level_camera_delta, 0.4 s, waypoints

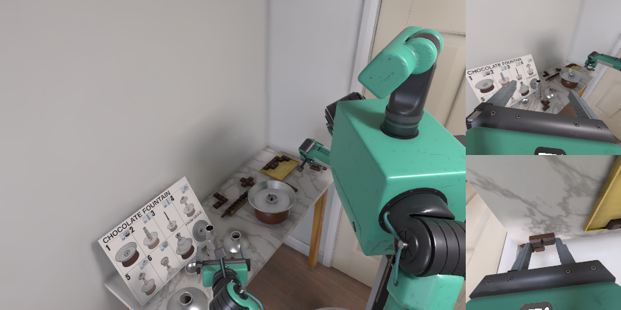R 368 1102 1387, 32 84 43, -81 1 58, 50. L -76 774 611, -14 29 95, 99 11 12, 110. Base. Camera 1163, -3 59 81, 100 5 0

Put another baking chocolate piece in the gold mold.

R351485520500504499496 L498501500 B500500500
